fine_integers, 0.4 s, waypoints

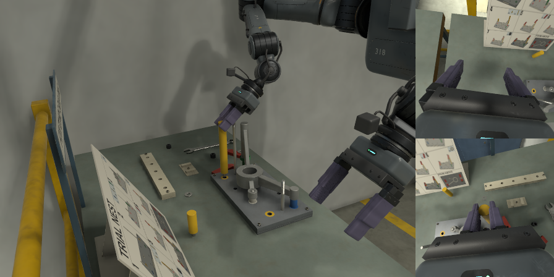R 532 -218 204, 75 0 -66, 0 -100 0, 23. L 570 317 242, 66 -9 -74, -13 -99 0, 92. Camera 919 677 587, -32 -86 -40, -92 38 -6
53161,-21769,20373,28597,-57,12961,2300,57048,31683,24162,28854,-1898,11034,9171

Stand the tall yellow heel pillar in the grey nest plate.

53287,-21761,19657,28592,-47,12969,28,57085,31683,24190,28852,-1900,11035,9171
